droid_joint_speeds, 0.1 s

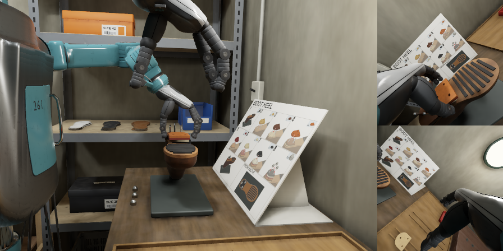R joints 68 72 -26 135 -101 102 -128, 388 -310 318, 0 0 -100, 100 0 0, 96, tips 15 -12 123, 21 106 124, 4 106 125. L joints 103 25 -100 117 55 -80 92, 467 44 176, 0 0 -100, -100 10 0, 69, tips 15 -5 124, 24 -88 125, 7 -89 125. Torso joints 344. Base. Camera 308 -702 314, 24 96 -15, 97 -24 2

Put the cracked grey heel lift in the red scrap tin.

[0.00, 0.00, 0.00, 0.00, 0.00, 0.00, 0.00, 0.00, 0.000, 0.000, 0.000, 0.000, 0.000, 0.000, 0.000, 0.000, 0.000, 0.00, 0.18, -0.01, 0.08, -0.02, 0.05, -0.08, 0.28, 0.000, 0.000, 0.000, 0.000, 0.000, 0.000, 0.000, 0.000, 0.000, 0.000, 0.000, 0.000, 0.00]
